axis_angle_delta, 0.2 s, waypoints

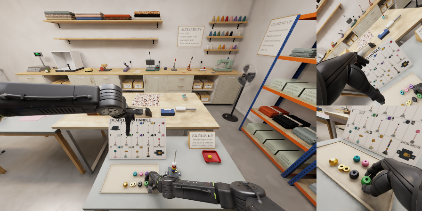R 449 57 20, -9 49 -87, 98 18 0, 20, tips 13 24 104, 20 57 105, 5 57 105, -8 34 53, -18 33 48. L 502 113 424, 0 0 -100, -100 0 0, 81, tips 13 10 103, 18 -89 104, 3 -90 105, -11 -90 102, -24 -88 86. Base. Camera 144 -1 735, 86 -2 -51, -2 -100 0

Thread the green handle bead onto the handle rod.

right position: 0.0 0.0 1.0; gripper: 0.4; thumb: 0.1 1.2 -0.3; index: -0.1 -0.9 -0.3; middle: -0.1 -0.7 -0.2; ring: 0.0 0.0 -0.2; little: 0.0 0.0 -0.2
left position: 0.1 0.0 0.1; rotation: 0.37 -0.25 0.89 0.1
base: 0.1 0.0 0.0
